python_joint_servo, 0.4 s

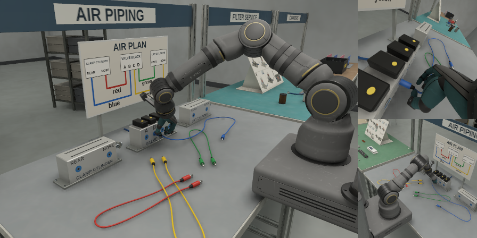R joints 7 53 39 85 112 -68 -17, 561 95 47, 34 18 -92, -11 -97 -23, 8, tips 14 25 90, 15 54 91, 5 36 60. Torso joints 589. Base. Camera -39 773 450, 57 -74 -35, -79 -61 1
arm.servo_j([0.114, 0.925, 0.678, 1.491, 1.963, -1.184, -0.302])
arm.gripper.move(0.008)
arm.move_thumb(0.014, 0.025, 0.090)
arm.move_index(0.015, 0.054, 0.091)
arm.move_middle(0.005, 0.036, 0.060)
torso.move(0.589)
base.move(0.000, 0.000, 0.000)

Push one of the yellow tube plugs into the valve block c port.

arm.servo_j([-0.079, 0.886, 0.684, 1.525, 2.075, -1.452, 0.015])
arm.move_index(0.014, 0.054, 0.091)
arm.move_middle(0.005, 0.036, 0.062)
